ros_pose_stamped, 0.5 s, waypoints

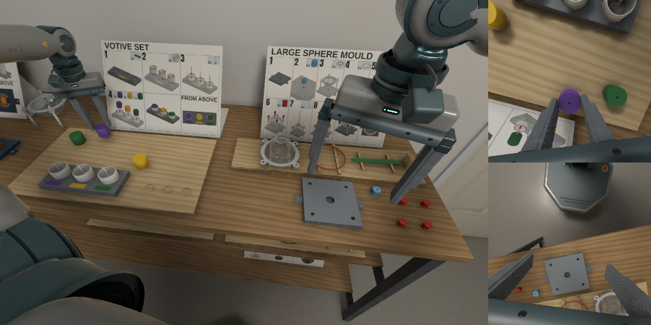R 443 -3 1097, 0 0 -100, 0 100 0, 128. L 460 761 933, 0 0 -100, -71 71 0, 39. Base. Camera 127 41 1406, 61 32 -72, 47 -88 0
right_pose: {position: {x: 0.4425, y: -0.0031, z: 1.0967}, orientation: {x: 0.000, y: -1.000, z: 0.001, w: 0.002}}
right_gripper: {position: 0.1280}
left_pose: {position: {x: 0.4599, y: 0.7614, z: 0.9331}, orientation: {x: 0.383, y: -0.924, z: 0.002, w: 0.002}}
left_gripper: {position: 0.0394}
base: {forward: 0.0000, left: 0.0000, turn_left: 0.000}

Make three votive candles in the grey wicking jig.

right_pose: {position: {x: 0.4421, y: -0.0031, z: 1.0969}, orientation: {x: 0.000, y: -1.000, z: 0.001, w: 0.001}}
left_pose: {position: {x: 0.4169, y: 0.7539, z: 0.9893}, orientation: {x: 0.394, y: -0.919, z: -0.001, w: 0.003}}
left_gripper: {position: 0.0344}
base: {forward: 0.0000, left: -0.0001, turn_left: 0.000}
